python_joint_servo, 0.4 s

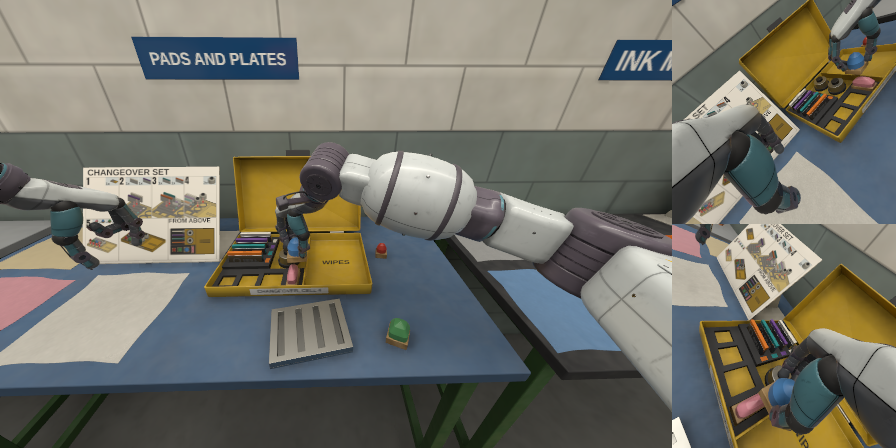R joints 119 26 -77 102 66 -71 37, 757 109 962, 1 0 -100, 77 64 0, 43, tips 22 25 153, 30 91 155, 6 86 154. L joints 91 86 -40 113 90 -69 6, 652 470 1026, 1 0 -100, -94 35 -1, 39, tips 21 -17 153, 21 -99 155, 8 -54 93. Torso joints 325. Base. Camera 257 0 1302, 88 0 -48, 0 -100 0
right.servo_j([2.073, 0.456, -1.344, 1.781, 1.146, -1.241, 0.637])
right.gripper.move(0.043)
right.move_thumb(0.022, 0.025, 0.153)
right.move_index(0.030, 0.091, 0.155)
right.move_middle(0.006, 0.086, 0.154)
left.servo_j([1.580, 1.500, -0.698, 1.971, 1.573, -1.201, 0.111])
left.gripper.move(0.039)
left.move_thumb(0.021, -0.017, 0.153)
left.move_index(0.021, -0.099, 0.155)
left.move_middle(0.008, -0.054, 0.093)
torso.move(0.325)
base.move(0.000, 0.000, 0.000)

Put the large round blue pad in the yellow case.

right.servo_j([2.084, 0.351, -1.381, 1.777, 1.080, -1.267, 0.778])
right.gripper.move(0.028)
right.move_thumb(0.022, 0.036, 0.151)
right.move_index(0.030, 0.084, 0.153)
right.move_middle(0.006, 0.082, 0.153)
left.gripper.move(0.040)
left.move_middle(0.008, -0.055, 0.092)
